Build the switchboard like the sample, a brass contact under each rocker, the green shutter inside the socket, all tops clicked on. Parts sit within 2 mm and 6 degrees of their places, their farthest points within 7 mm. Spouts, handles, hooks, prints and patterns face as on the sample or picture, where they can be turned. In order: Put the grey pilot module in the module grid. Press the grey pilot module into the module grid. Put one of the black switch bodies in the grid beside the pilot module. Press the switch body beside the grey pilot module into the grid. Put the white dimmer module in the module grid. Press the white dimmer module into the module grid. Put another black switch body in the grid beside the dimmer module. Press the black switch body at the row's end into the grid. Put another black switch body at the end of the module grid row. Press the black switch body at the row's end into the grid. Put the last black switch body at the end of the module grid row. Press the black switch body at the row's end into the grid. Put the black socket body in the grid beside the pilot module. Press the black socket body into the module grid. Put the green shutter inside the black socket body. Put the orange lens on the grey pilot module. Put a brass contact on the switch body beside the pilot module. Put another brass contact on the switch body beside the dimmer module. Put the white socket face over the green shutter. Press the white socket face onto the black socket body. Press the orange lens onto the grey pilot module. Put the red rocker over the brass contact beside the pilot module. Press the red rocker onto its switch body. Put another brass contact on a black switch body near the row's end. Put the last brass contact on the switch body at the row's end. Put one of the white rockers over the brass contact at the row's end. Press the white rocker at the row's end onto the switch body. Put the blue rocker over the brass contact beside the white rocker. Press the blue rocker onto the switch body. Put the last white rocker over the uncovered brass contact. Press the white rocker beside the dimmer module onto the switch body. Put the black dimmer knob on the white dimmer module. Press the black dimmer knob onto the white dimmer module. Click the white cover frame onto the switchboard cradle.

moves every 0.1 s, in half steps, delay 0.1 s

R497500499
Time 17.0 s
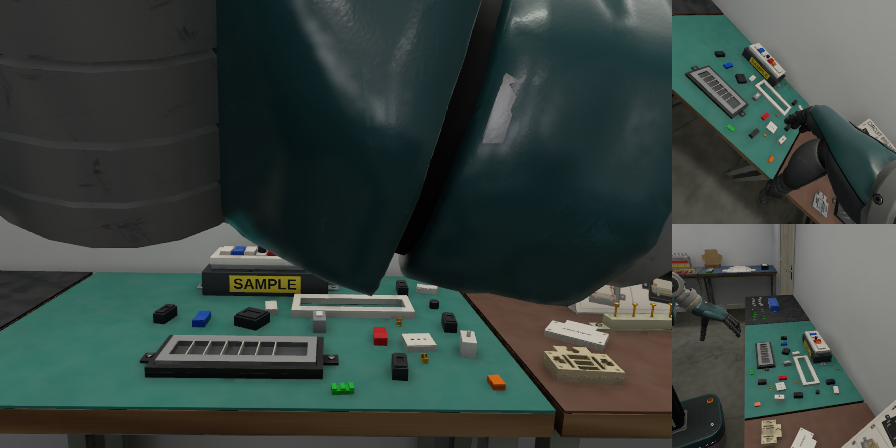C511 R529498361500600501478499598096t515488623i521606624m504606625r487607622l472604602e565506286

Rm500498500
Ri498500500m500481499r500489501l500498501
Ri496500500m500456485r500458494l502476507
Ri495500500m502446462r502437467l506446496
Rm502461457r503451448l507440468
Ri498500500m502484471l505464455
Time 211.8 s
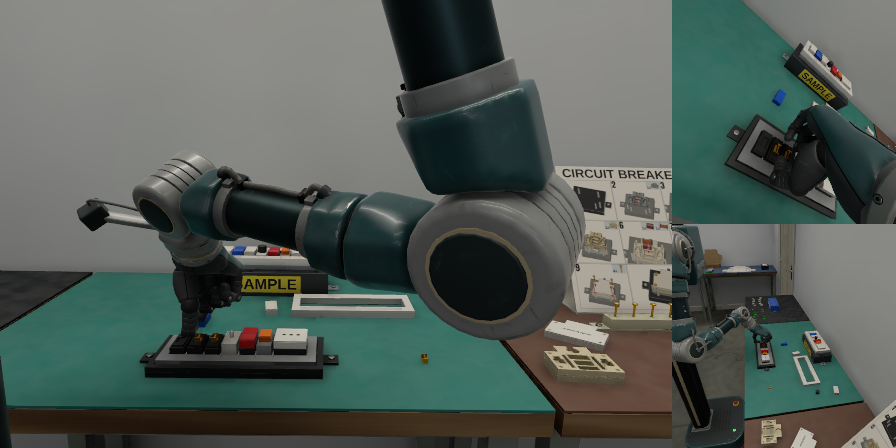C511 R456561401500600500500500600013t518527607i517567607m506544574r490541563l478540557e526513330

Rm500500501r500500502l501500502
R499498498t499499500i500501500r500500502
R508490497r500500502
R518484498l500499501
R540486499r500499501
R561494499500502500500e557474494
R584502499l501500500e576460487
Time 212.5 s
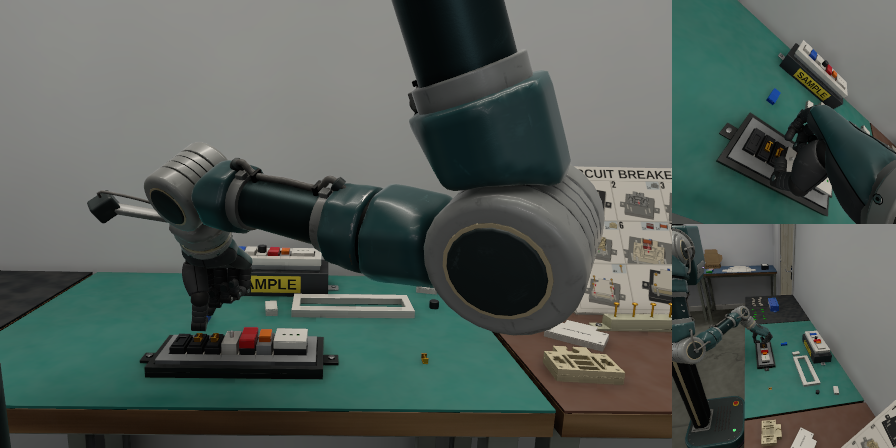C511 R462558402500600500500500600014t517526607i517568608m506544574r490540566l478539560e533510329

R601506500500502500500e585450482
R608506500500502500500e586442480
R608506500500502500500e582436481
R608508500500502500500e577430483
R609512499500504500500e571428485
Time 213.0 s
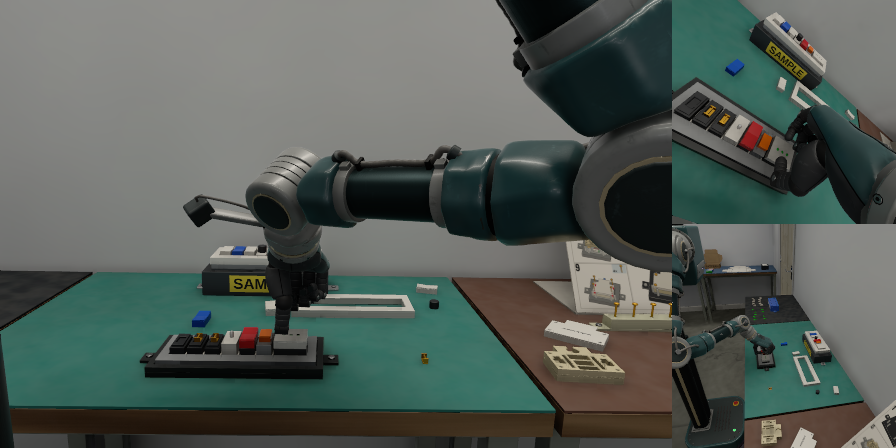C511 R490560402500600500501500600014t517526607i517568608m506544574r490540566l479539559e555494324

R610514501
R608518502
R604518501499502498500
R597518499499504498500
R582516500
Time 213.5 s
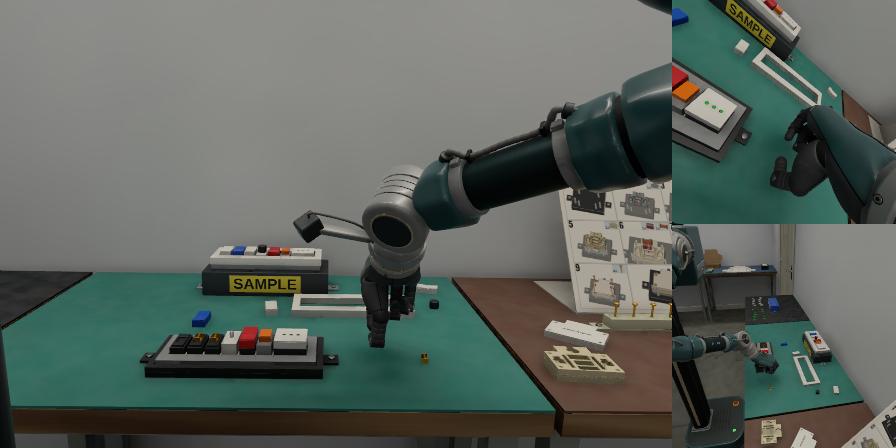C511 R520564402500600500504500600014t517526607i517568608m506544574r490540566l479539559e568477321

R563516500500502500500
R540514499
R522514497
R508508497
hold
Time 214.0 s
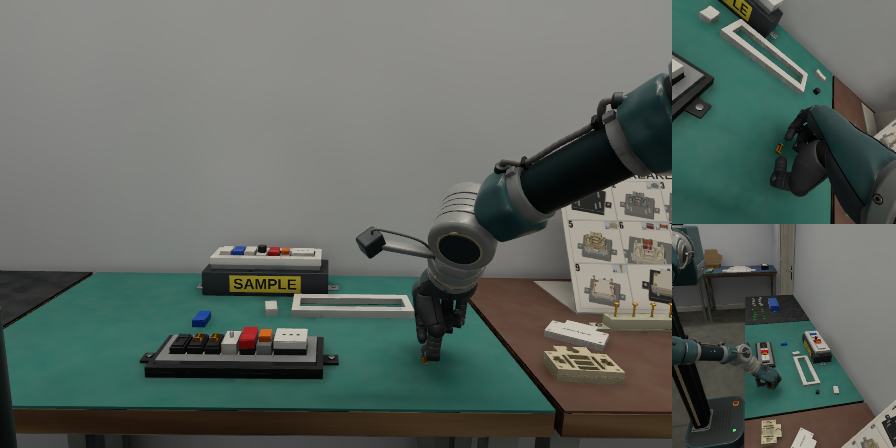C511 R533569402500600500505500600014t517526607i517568608m506544574r490540566l479539559e570474321

hold
hold
hold
R498498501
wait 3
R498506507500502500500
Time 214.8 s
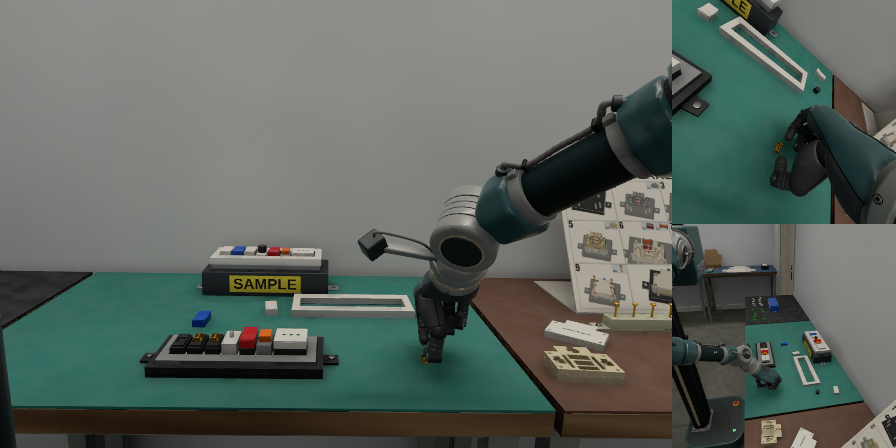C511 R533569402500600500505500600014t517526607i517568608m506544574r490540566l479539559e570474321

R497514511500504500500
R499518509
R499518503
R497516499
R497512497
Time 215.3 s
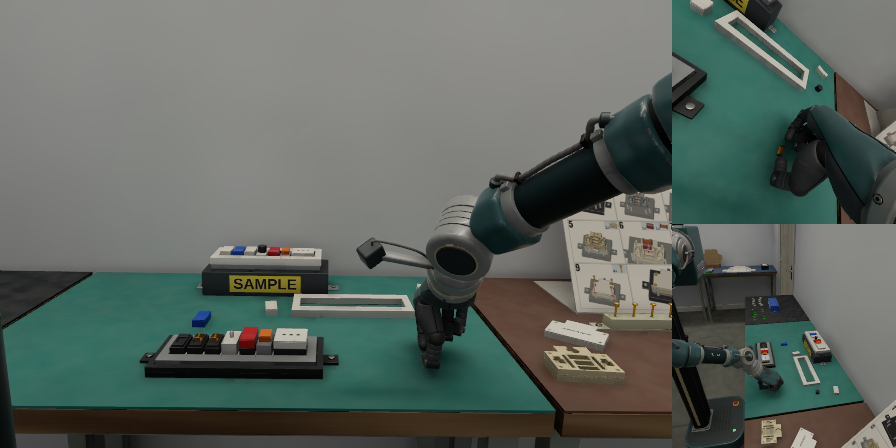C511 R533573404500600500507500600014t517526607i517568608m506544574r490540566l479539559e568478321

R497506499
hold
hold
R499498496i499501501
R499494496t501503500i500498501
Rt501505500i501496501
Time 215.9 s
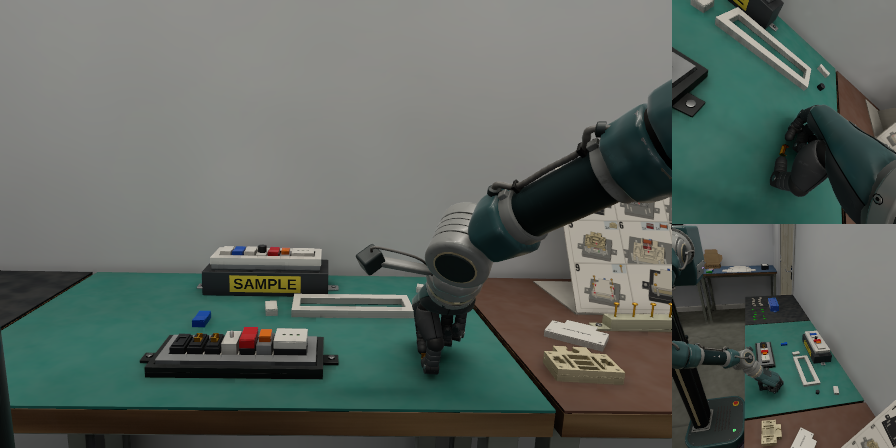C511 R533573404500600500506500600014t517526606i517568608m506544574r490540566l479539559e568478321

Ri501495500
Rt500503500i500495500
R497498499502498499500i500495500
Rt500501500i501495500
R497498499500500500500t500502500i501495500
